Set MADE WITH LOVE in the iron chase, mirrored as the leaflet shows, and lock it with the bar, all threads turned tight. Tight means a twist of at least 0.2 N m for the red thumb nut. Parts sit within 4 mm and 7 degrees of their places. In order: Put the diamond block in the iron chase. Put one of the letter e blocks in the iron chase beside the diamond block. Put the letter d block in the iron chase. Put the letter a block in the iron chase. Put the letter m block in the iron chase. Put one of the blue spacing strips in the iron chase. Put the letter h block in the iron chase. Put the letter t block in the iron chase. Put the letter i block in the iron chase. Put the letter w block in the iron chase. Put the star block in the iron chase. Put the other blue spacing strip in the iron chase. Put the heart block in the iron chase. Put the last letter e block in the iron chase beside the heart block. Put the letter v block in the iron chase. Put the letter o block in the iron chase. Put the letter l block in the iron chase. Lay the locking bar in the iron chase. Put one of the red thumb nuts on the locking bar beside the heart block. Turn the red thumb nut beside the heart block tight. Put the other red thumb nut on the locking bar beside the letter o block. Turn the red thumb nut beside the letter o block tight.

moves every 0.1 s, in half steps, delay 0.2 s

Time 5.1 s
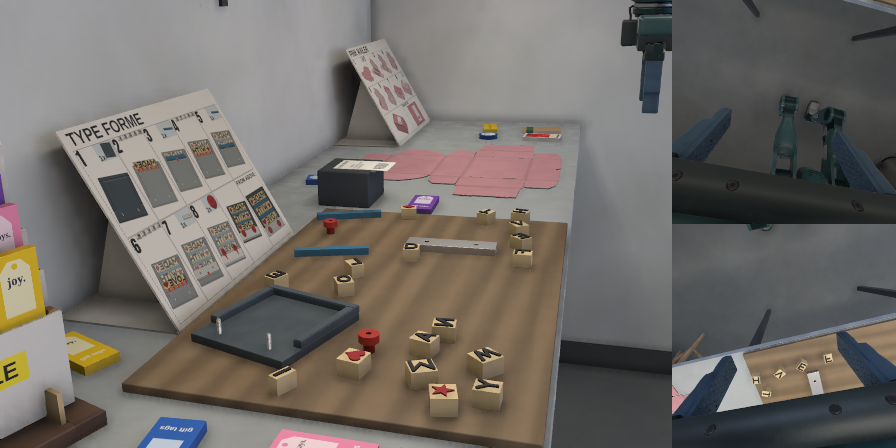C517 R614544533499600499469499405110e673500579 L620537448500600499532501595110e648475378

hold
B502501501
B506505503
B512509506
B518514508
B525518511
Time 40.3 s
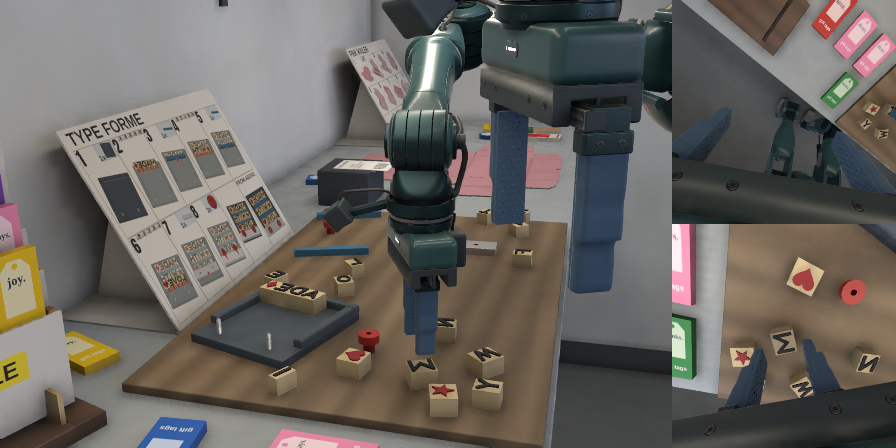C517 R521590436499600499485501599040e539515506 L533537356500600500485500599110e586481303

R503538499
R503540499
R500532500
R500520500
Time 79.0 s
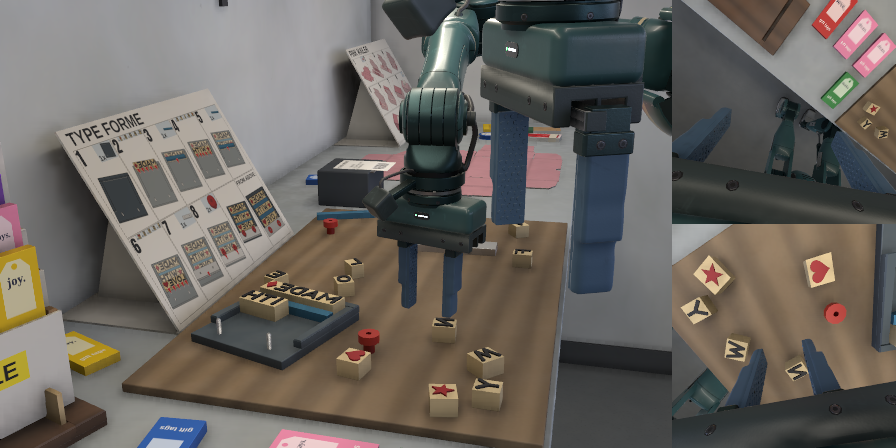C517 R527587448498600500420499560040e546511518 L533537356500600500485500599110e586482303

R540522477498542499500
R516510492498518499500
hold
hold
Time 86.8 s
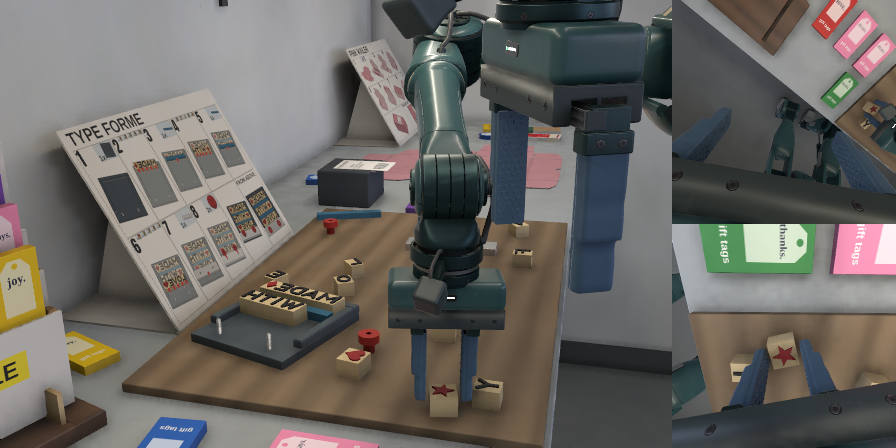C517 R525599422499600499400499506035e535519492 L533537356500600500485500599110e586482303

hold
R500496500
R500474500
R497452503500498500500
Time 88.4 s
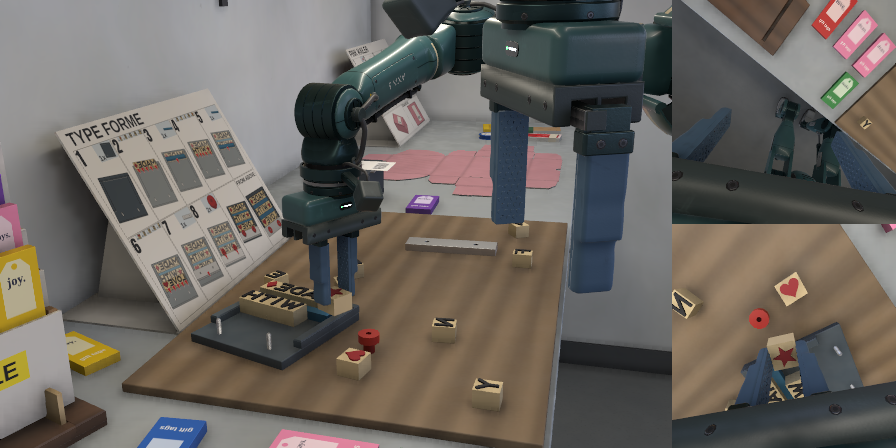C517 R496586459499600499429499430027e543517515 L533537356500600500485500599110e586482303

R482516523502484501500
hold
R500500500
hold
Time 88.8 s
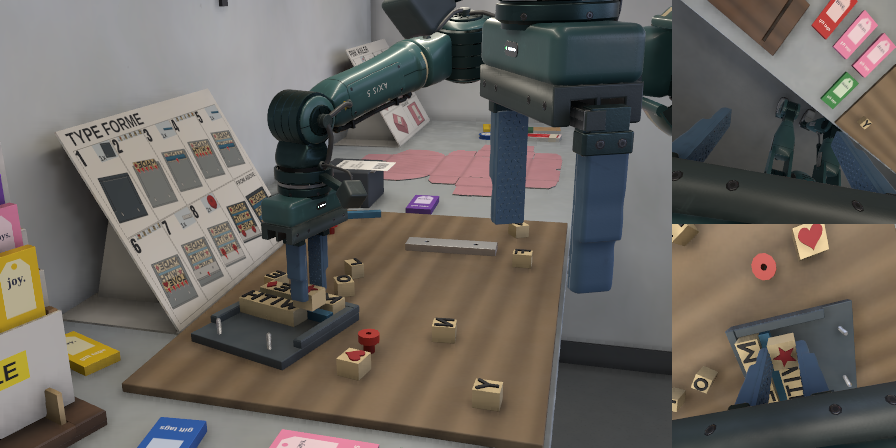C517 R489588467499600499444499417027e544520517 L533537356500600500485500599110e586482303

hold
R501508498
R501516498
R500520500
R497516501
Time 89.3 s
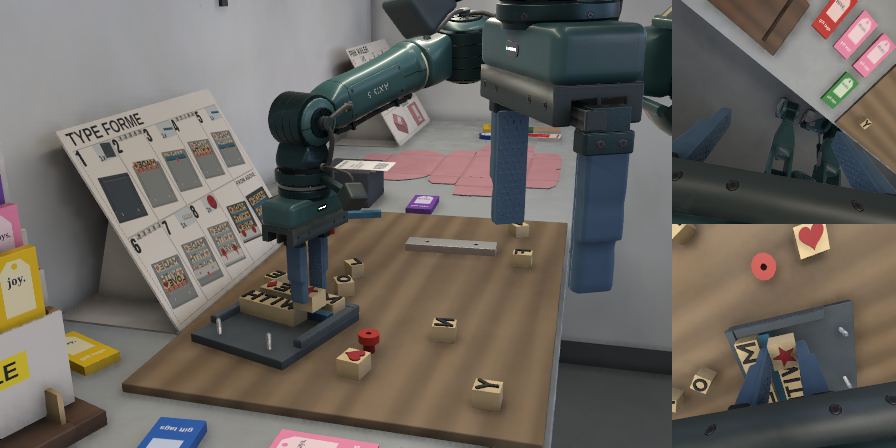C517 R489590467499600499444499417027e544520517 L533537356500600500485500599110e586482303

R497512501
R500510500
R502512501
R501514503
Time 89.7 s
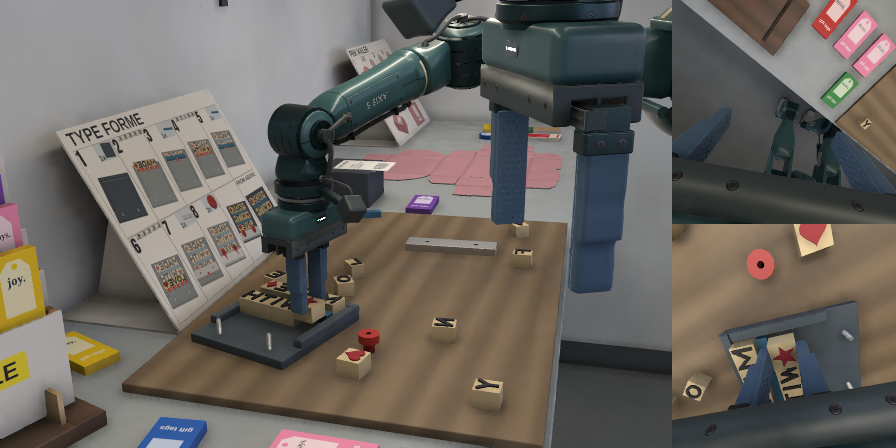C517 R489593467499600499444499417027e544522517 L533537356500600500485500599110e586482303

R498512504e502496501
R498506504e500498500
R500502500e503502503
Re500500500
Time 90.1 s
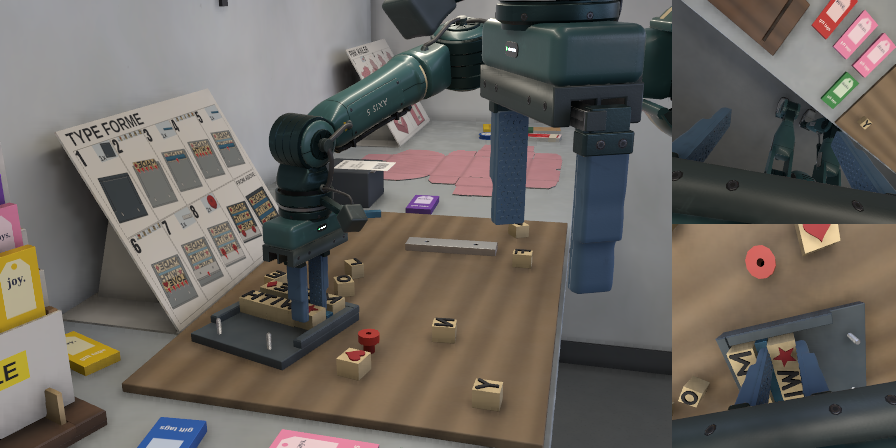C517 R489595467499600499444499417027e544522517 L533537356500600500485500599110e586482303

R499502502
hold
hold
R500500500
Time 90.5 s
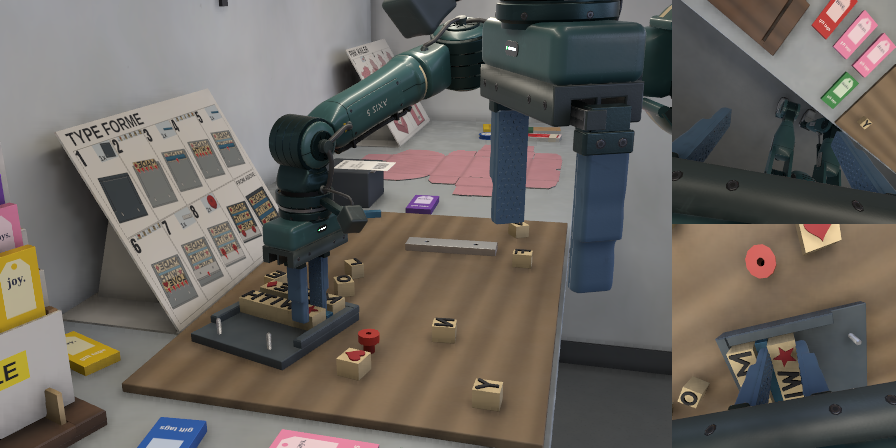C517 R489596467499600499444499417027e544522517 L533537356500600500485500599110e586482303

R500500500499500502510
R500500500499500502505
R500500500500500500500
hold
R500496500
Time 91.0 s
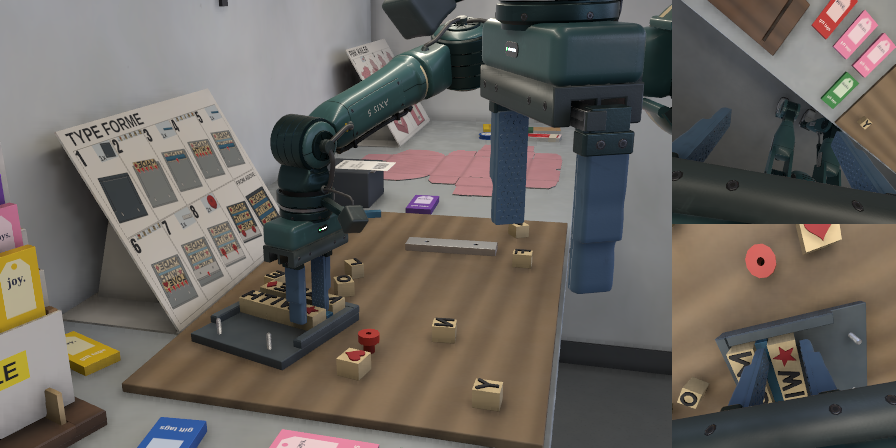C517 R489596468498600499444498417035e544522517 L533537356500600500485500599110e586482303

R500476500
R500456504500502500500
R505458526500518500500
R513472553500536500496
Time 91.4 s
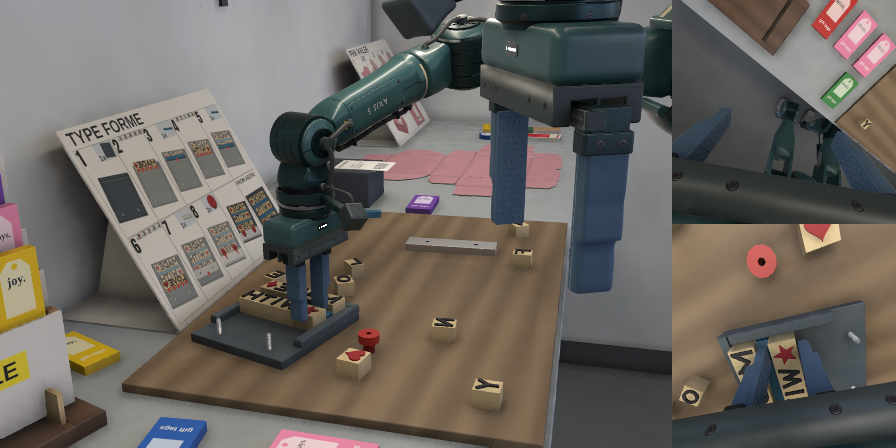C517 R489594468499600499444498417032e544521517 L533537356500600500485500599110e586482303

R520486588500558500500
R525494614500574500500
R527500624500580500500
R530500627500584500500e568496565
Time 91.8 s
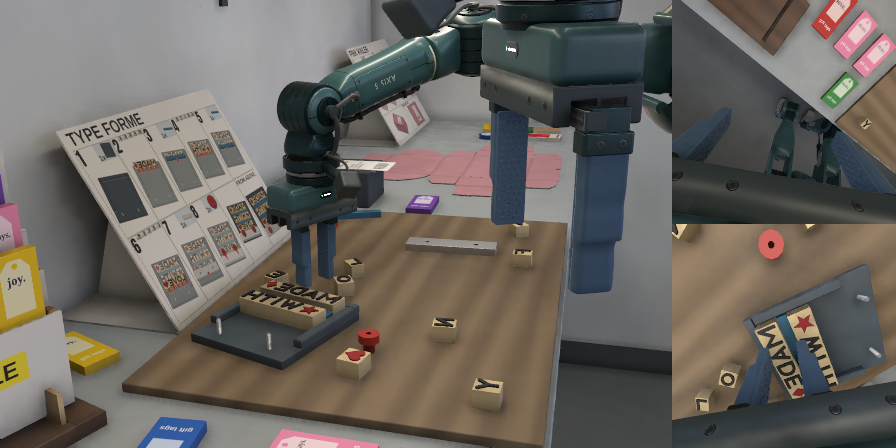C517 R491587479498600499425498434028e550518526 L533537356500600500485500599110e586482303

R529500624500584500500e568494556
R527500624500582500500
R527500624500582500500
R528500626500582500500
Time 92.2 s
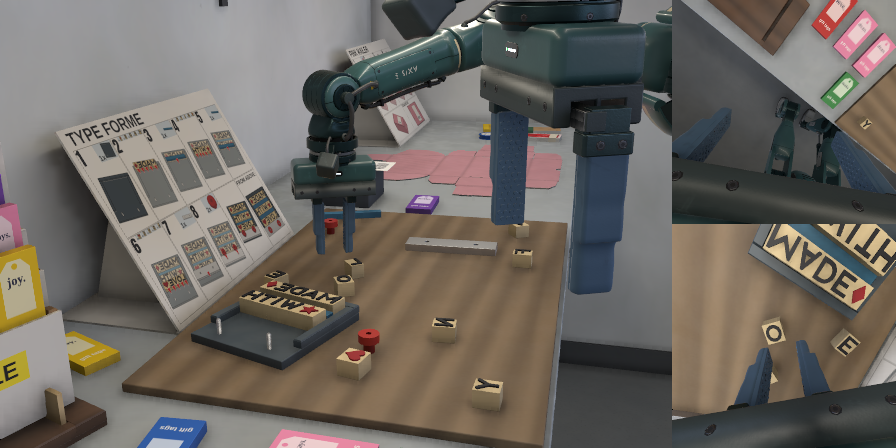C517 R497587506498600499400498490028e564518540 L533537356500600500485500599110e586482303

R528500626500582500500
R529500624500584500500
R529500624501584498500
R529500624501582498500e528502511
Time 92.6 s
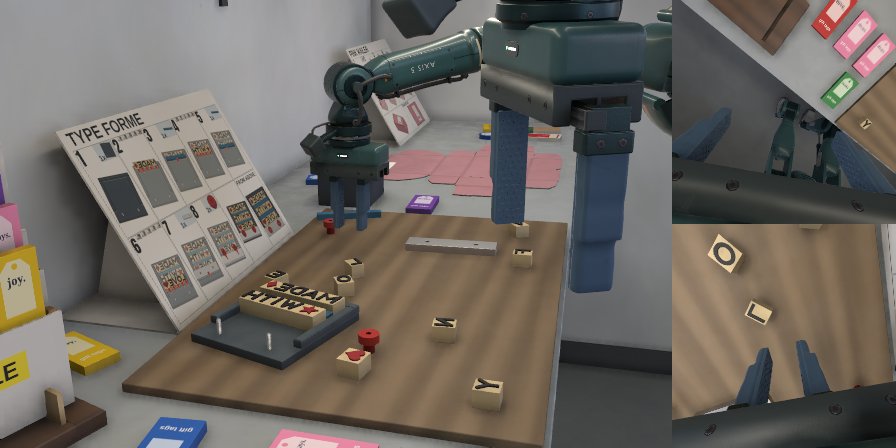C517 R503587533498600499413498549028e577520548 L533537356500600500485500599110e586482303

R530500622498582499500e520500508
R529500620500580500500e513504505
R523504596501564498500e500502500
R515506564501542498500e494504498
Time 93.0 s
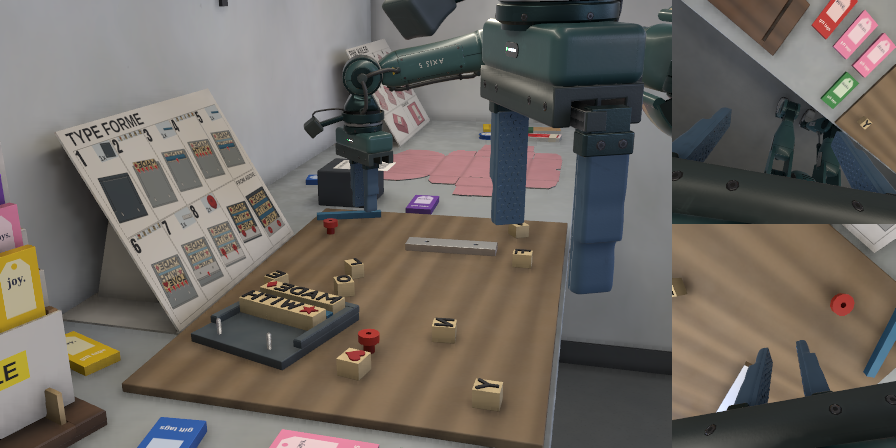C517 R509587559498600499459500591028e584521551 L533537356500600500485500599110e586482303

R506504533500520500500e496504498
hold
R499500502502500501500
hold
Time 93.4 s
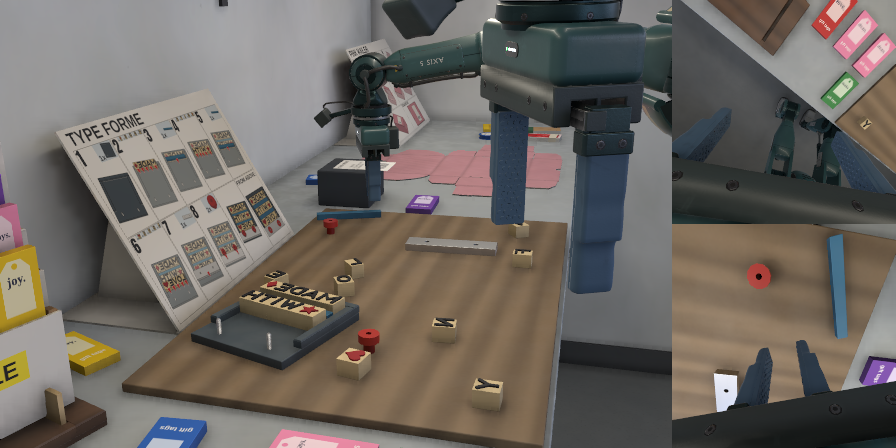C517 R512588575499600499492501600028e583522551 L533537356500600500485500599110e586482303

hold
R500500500500500500500 B500499500
B503495500
R500500500 B508488500
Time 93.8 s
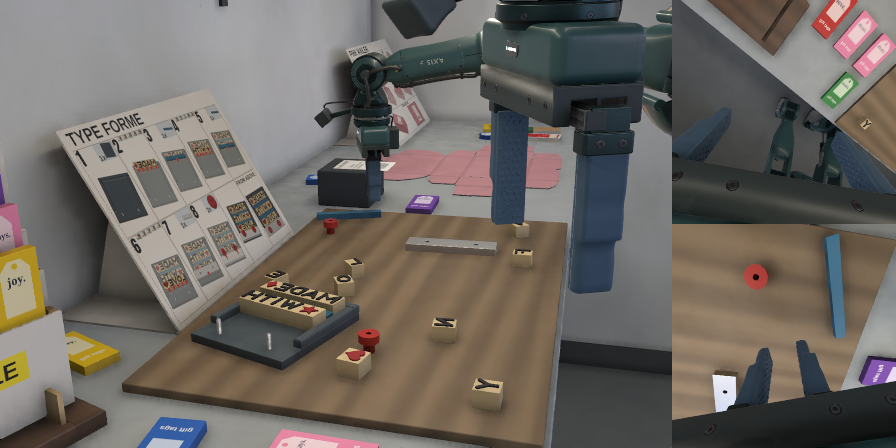C517 R512588575499600499493501600028e583522551 L533537356500600500485500599110e586482303

B513480500
B516473500
B518470501
B518472501
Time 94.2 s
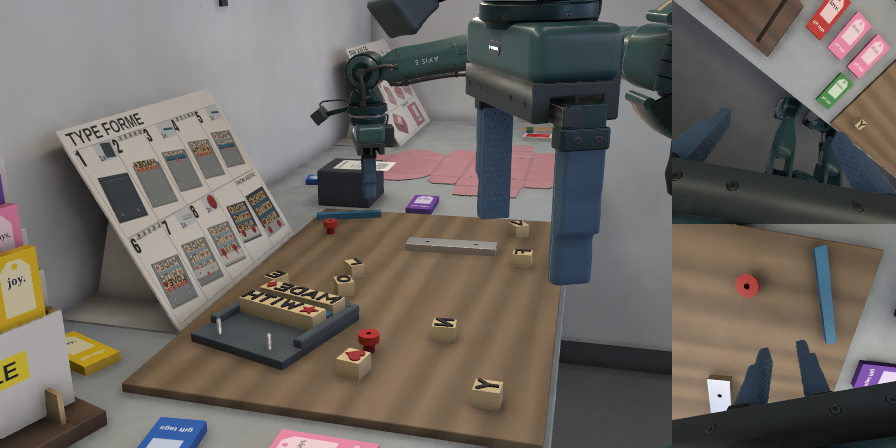C517 R510587579498600499493501600028e581522556 L530537361500600500485500599110e584482308

B516476500
B511482500
B506491500
hold
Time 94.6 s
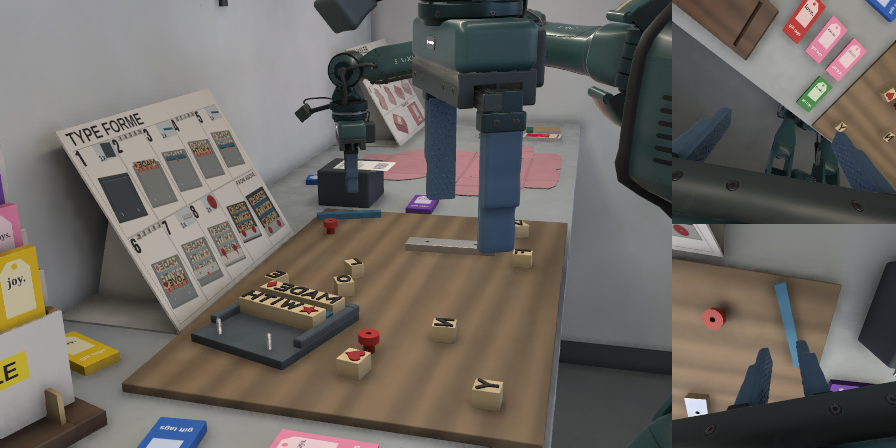C517 R502588592499600499493501600028e573522568 L523537373500600500485500599110e576482320

hold
hold
hold
hold
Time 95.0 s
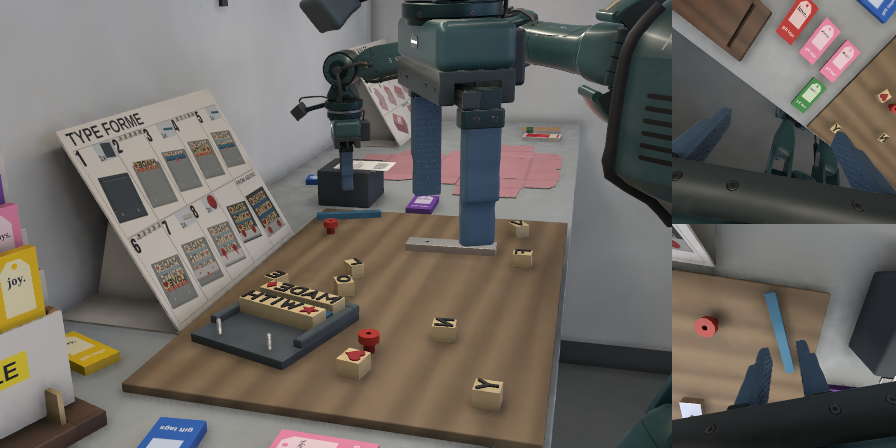C517 R501588594499600499492501600028e572522570 L522537375500600500485500599110e575482323

hold
R501504498
R502528496
R502552494
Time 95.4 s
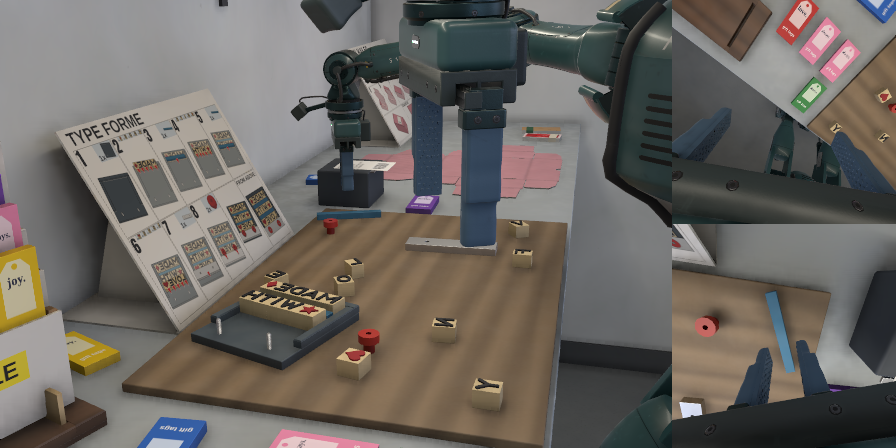C517 R501588594499600499492501600028e572522570 L522537375500600500485500599110e575482322

R502552494
R501540498
R500530500
R500524500
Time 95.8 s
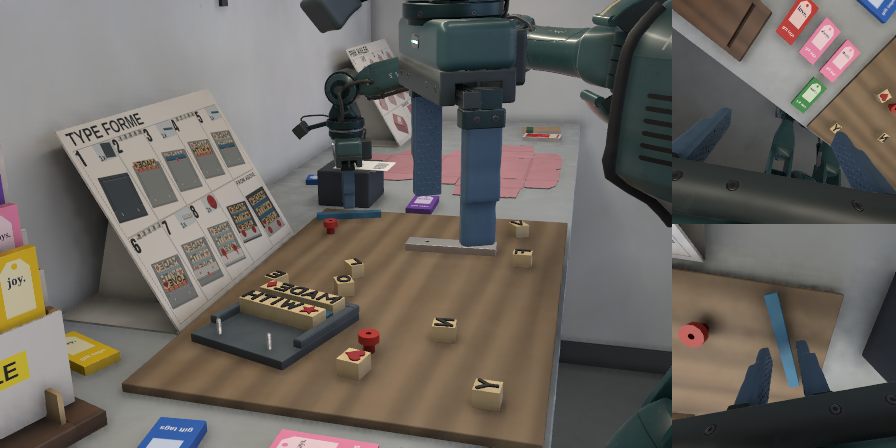C517 R501597593499600499493501600028e571524570 L522537375500600500485500599110e575482322

R501514498
R501506498500500500479
R500504500
hold
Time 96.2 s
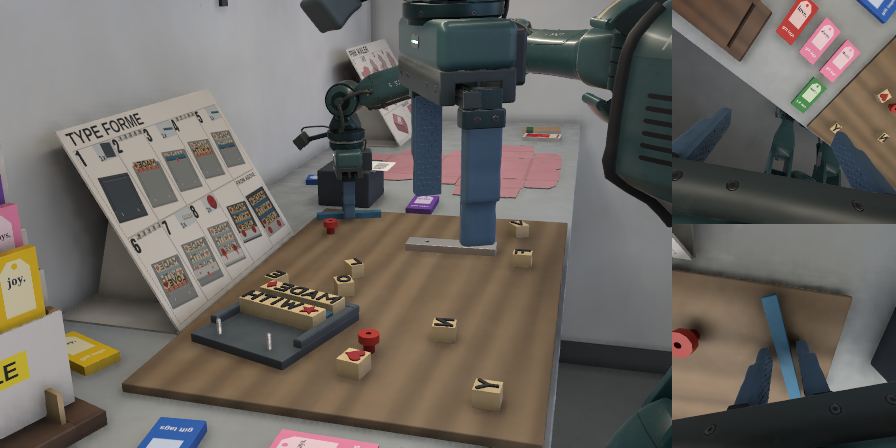C517 R501601593499600499493501600028e570526570 L522537375500600500485500599110e575482322

hold
hold
hold
R500494500
R500468500
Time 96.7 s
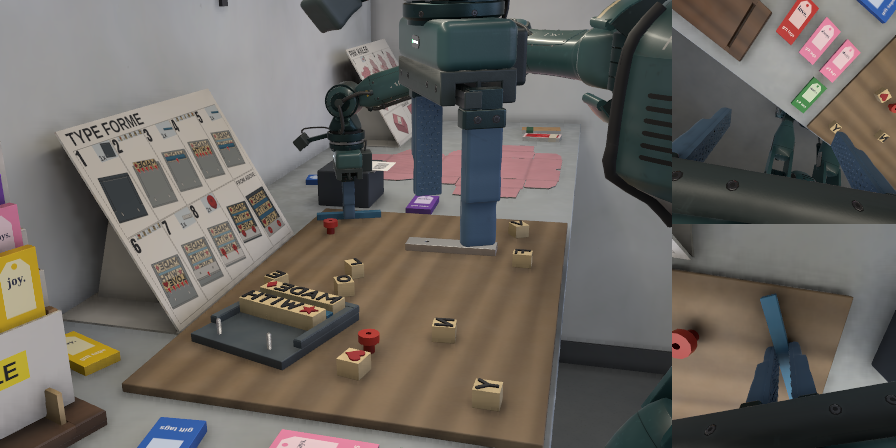C517 R501602593499600499493501600013e570526570 L522537375500600500485500599110e575482322

R497442497500502500500
R493436475500504500500
R489448448500508500500
R481470419500512500500
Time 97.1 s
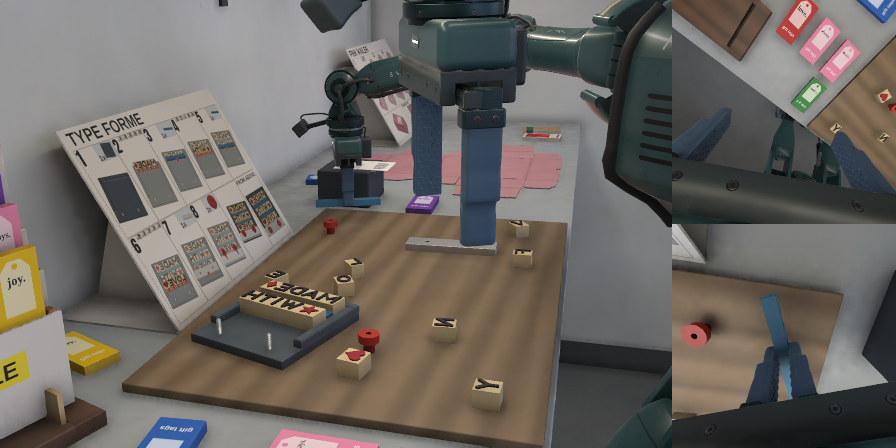C517 R501593592498600499494501600013e571524570 L522537375500600500485500599110e575482323

R476490395500516500500
R474500384500518500500e480488492
R473500381500518500500
R475500382500518500500
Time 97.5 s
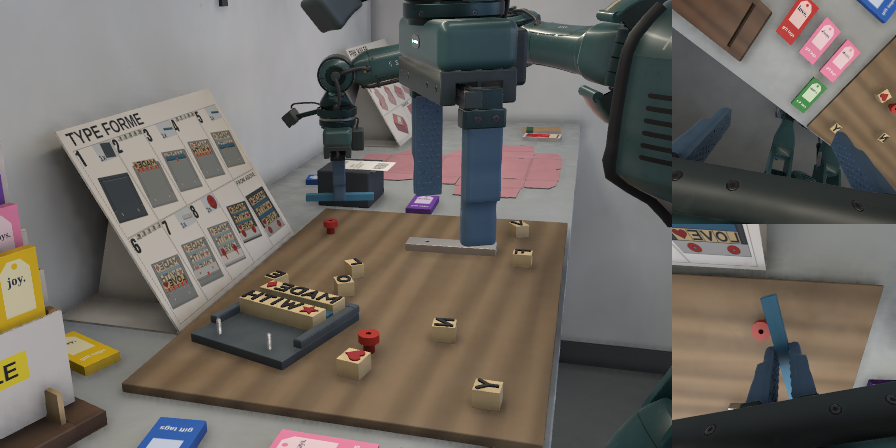C517 R497588573498600500503501600013e572522570 L522537375500600500485500599110e575482323

R475502382498518499500
R475500382497518501500
R473498381499518502500e446486469
R475500382500518500500
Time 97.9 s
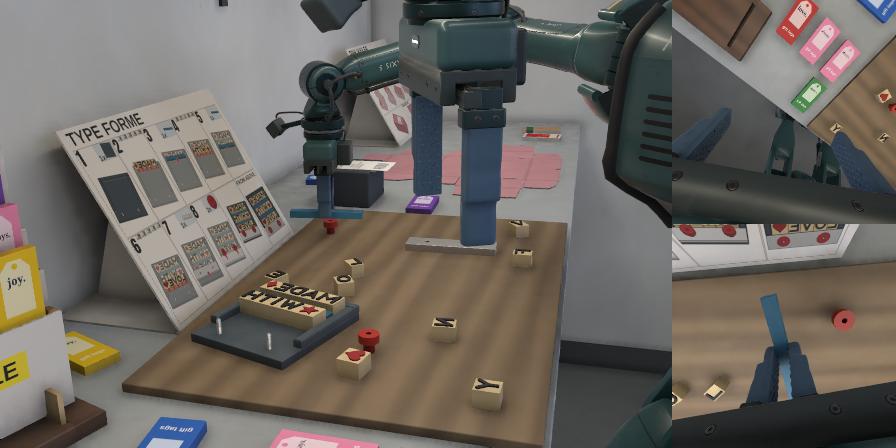C517 R492588547499600499517501599013e565519567 L522537375500600500485500599110e575482323

R473500381500518500500
R475502382498518499500
R475500382497518501500
R474500384499518502500
